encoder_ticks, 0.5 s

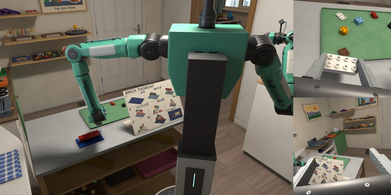R joints 13 32 30 129 -67 84 -26, 429 -289 1396, 34 94 -7, 94 -34 -2, 110. L joints 11 86 -109 104 -57 -72 -12, 171 632 896, 73 37 -57, 46 -89 0, 62. Torso joints 856. Base. Camera -1009 79 1700, 87 16 -46, 18 -98 -1
2198,2410,2395,3514,1290,3007,1751,110,2168,3027,807,3233,1396,1234,1909,62,856,0,0,2048

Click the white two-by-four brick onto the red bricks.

2198,2410,2394,3513,1289,3007,1750,110,2129,2977,710,3210,1499,1096,2032,52,857,0,0,2048
